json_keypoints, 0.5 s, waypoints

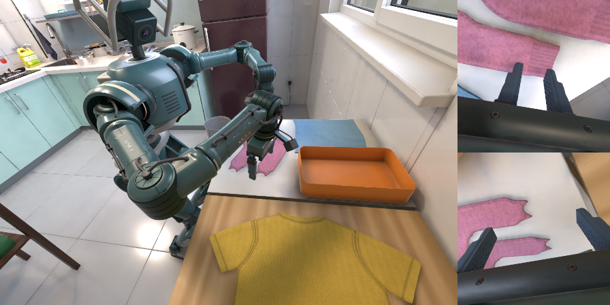R 438 -172 840, -8 15 -99, -38 -92 -11, 110. L 431 114 808, -1 1 -100, -56 83 1, 30. Base. Camera 479 -653 1269, -22 75 -62, 97 19 -12
{"right": {"points": [446.7, -189.8, 958.6, 462.1, -112.4, 847.2, 413.1, -232.0, 833.2]}, "left": {"points": [431.8, 112.2, 928.4, 416.6, 134.2, 808.8, 444.8, 92.9, 808.1]}, "base": [0.0, 0.0, 0.000]}

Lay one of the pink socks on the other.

{"right": {"points": [445.1, -149.4, 975.3, 468.9, -89.4, 855.1, 419.9, -209.9, 855.6]}, "left": {"points": [431.9, 112.2, 928.6, 416.8, 134.1, 809.0, 445.0, 92.8, 808.3]}, "base": [-0.2, 0.0, 0.000]}
